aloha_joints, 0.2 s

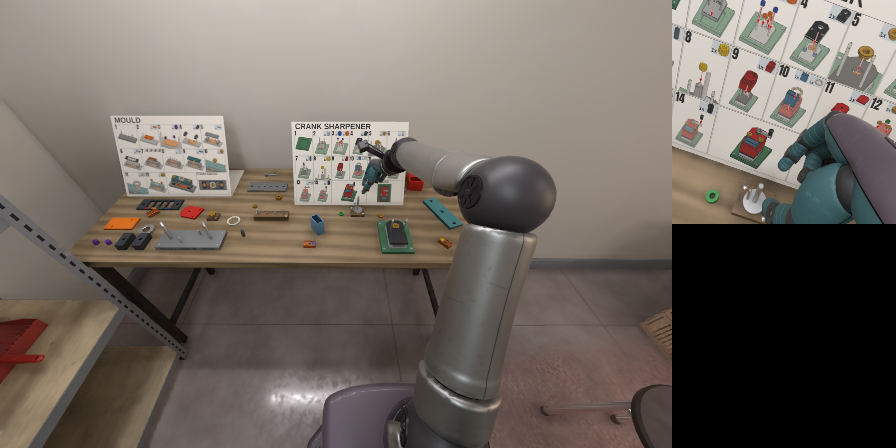R joints 15 37 19 75 9 31 2, 712 59 912, 2 36 -93, 100 -7 -1, 17, tips 15 25 124, 15 69 126, 6 43 74, -10 40 66, -22 39 60. Torso joints 529. Base. Head 0 45. Camera 24 154 1417, 71 0 -71, 0 -100 0
[0.255, 0.649, 0.339, 1.312, 0.153, 0.541, 0.040, 0.17, 0.015, 0.025, 0.124, 0.015, 0.069, 0.126, 0.006, 0.043, 0.074, -0.010, 0.040, 0.066, -0.022, 0.039, 0.060, 0.529, 0.000, 0.000, 0.000, 0.001, 0.782]

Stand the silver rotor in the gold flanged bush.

[0.207, 0.653, 0.284, 1.392, 0.152, 0.416, 0.130, 0.17, 0.014, 0.024, 0.124, 0.015, 0.069, 0.126, 0.006, 0.043, 0.075, -0.010, 0.040, 0.066, -0.021, 0.039, 0.060, 0.529, 0.000, 0.000, 0.000, 0.001, 0.782]
